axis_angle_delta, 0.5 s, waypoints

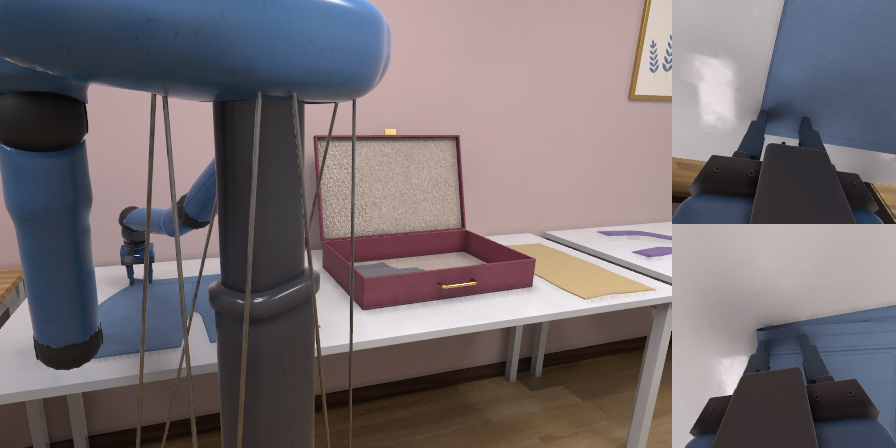R 710 -256 20, 21 -15 -97, -58 -82 0, 44. L 441 87 17, 0 -1 -100, -58 -82 1, 46. Base. Camera -600 476 566, 57 -78 -25, -81 -59 2

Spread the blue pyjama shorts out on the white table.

right position: 0.1 -0.2 -0.6; rotation: -0.20 0.94 -0.27 0.1
left position: -0.1 0.0 -0.4; rotation: 0.23 -0.97 0.00 0.2; gripper: 4.3
base: 0.0 0.0 0.0
